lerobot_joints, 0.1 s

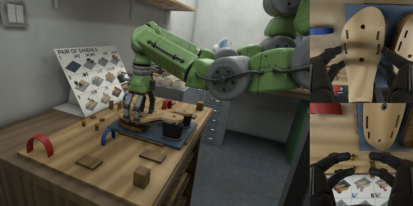R joints -11 -4 64 51 131 131 54, 554 -111 99, 13 0 -99, 2 100 0, 33, tips 19 -27 131, 18 22 131, -18 23 130, -18 -23 131. L joints -20 -20 77 50 128 136 -122, 462 62 76, 0 1 -100, -2 -100 -1, 78, tips 19 48 147, 18 -46 146, -18 -43 146, -18 44 145. Torso joints 769. Base. Camera 155 671 365, 36 -87 -33, -91 -41 7
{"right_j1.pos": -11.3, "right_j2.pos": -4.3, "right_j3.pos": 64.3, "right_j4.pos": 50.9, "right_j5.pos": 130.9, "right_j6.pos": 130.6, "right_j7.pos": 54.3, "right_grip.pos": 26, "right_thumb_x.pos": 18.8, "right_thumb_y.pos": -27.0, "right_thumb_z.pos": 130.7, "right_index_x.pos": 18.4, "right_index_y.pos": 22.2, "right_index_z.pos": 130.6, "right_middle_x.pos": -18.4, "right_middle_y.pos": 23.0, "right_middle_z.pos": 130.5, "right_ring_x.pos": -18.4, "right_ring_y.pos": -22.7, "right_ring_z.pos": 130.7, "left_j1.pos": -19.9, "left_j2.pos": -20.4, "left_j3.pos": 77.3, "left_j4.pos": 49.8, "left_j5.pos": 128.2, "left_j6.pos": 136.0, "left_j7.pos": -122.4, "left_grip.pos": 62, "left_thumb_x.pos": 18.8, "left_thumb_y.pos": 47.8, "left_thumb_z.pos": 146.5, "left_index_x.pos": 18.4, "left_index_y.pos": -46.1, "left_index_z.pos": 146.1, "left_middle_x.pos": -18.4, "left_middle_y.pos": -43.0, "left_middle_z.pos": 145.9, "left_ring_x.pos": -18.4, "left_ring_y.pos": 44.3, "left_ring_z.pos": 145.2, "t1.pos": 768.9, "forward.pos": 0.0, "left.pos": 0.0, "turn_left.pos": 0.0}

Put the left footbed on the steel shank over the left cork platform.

{"right_j1.pos": -10.0, "right_j2.pos": -2.4, "right_j3.pos": 60.4, "right_j4.pos": 51.9, "right_j5.pos": 134.1, "right_j6.pos": 125.5, "right_j7.pos": 55.8, "right_grip.pos": 22, "right_thumb_x.pos": 18.8, "right_thumb_y.pos": -21.9, "right_thumb_z.pos": 129.7, "right_index_x.pos": 18.4, "right_index_y.pos": 18.7, "right_index_z.pos": 129.1, "right_middle_x.pos": -18.4, "right_middle_y.pos": 19.5, "right_middle_z.pos": 129.0, "right_ring_x.pos": -18.4, "right_ring_y.pos": -19.2, "right_ring_z.pos": 129.2, "left_j1.pos": -21.5, "left_j2.pos": -18.9, "left_j3.pos": 75.1, "left_j4.pos": 50.0, "left_j5.pos": 129.6, "left_j6.pos": 134.8, "left_j7.pos": -119.8, "left_grip.pos": 50, "left_thumb_x.pos": 18.6, "left_thumb_y.pos": 20.7, "left_thumb_z.pos": 142.6, "left_index_x.pos": 18.4, "left_index_y.pos": -2.5, "left_index_z.pos": 135.7, "left_middle_x.pos": -18.4, "left_middle_y.pos": -1.2, "left_middle_z.pos": 135.3, "left_ring_x.pos": -18.4, "left_ring_y.pos": -0.8, "left_ring_z.pos": 133.0, "t1.pos": 768.9, "forward.pos": 0.0, "left.pos": -0.1, "turn_left.pos": 0.0}
